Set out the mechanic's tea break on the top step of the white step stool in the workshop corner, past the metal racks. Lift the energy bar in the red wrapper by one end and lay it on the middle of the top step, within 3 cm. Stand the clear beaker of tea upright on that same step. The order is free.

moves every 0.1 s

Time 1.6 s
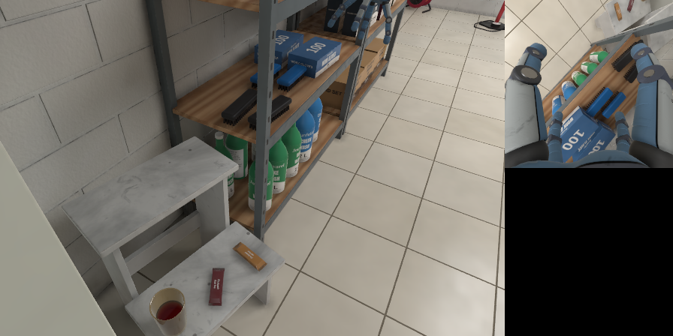C541 R581585502471590468413489548150t500414647i586500647m500586647r414500647e651546544

hold
B502500500
B506501500
B513503500
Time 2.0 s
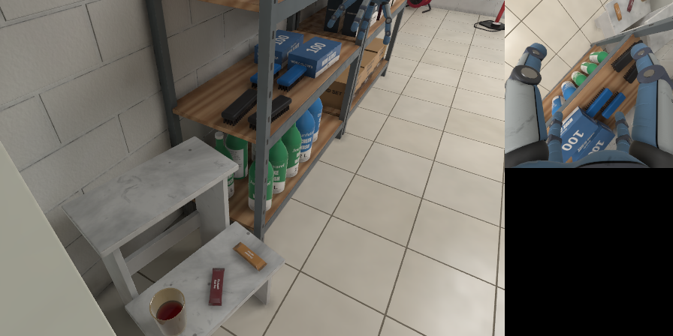C541 R580585501471590468413489548150t500414647i586500647m500586647r414500647e651546543

B520505500
B526506500
B532508500
B538509500
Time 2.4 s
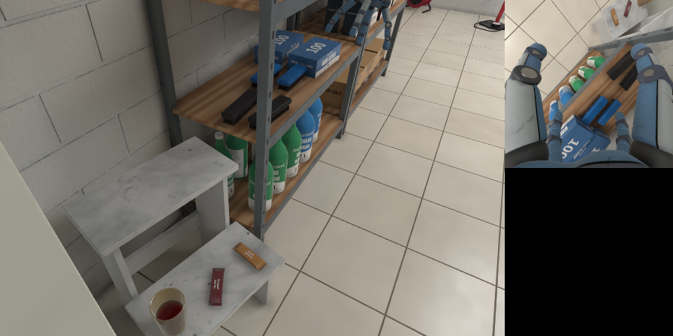C541 R576585489471590468413489548150t500414647i586500647m500586647r414500647e647546533

B544510500
B548511501
B553512501
B557513500
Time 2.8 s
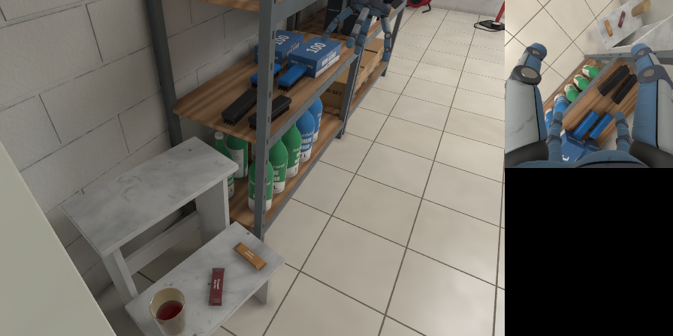C541 R569585468471590468413489548150t500414647i586500647m500586647r414500647e641546513

B561514500
B564515500
B567516500
B569516500
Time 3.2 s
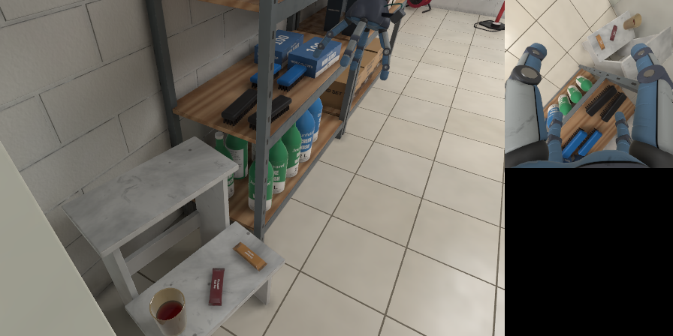C541 R560585441471590468413489548150t500414647i586500647m500586647r414500647e632546486

B570516501
B571517501
B572517500
B572517500
